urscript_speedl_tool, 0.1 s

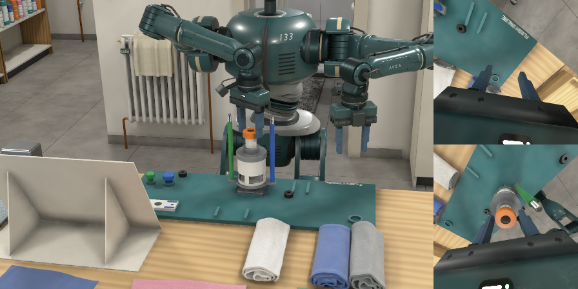R 65 690 1660, 0 100 -1, -67 1 74, 54. L 327 719 1588, 0 100 -1, 99 0 14, 56. Base. Camera 886, -2 40 92, 100 4 0

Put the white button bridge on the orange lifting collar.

speedl(in_tool([0.000, 0.000, -0.080, 0.00, 0.00, 0.00]), a=5) # right
rq_move(130) # right
speedl(in_tool([0.000, 0.000, 0.000, 0.00, 0.00, 0.00]), a=5) # left
rq_move(125) # left
set_base([0.000, 0.000, 0.00])
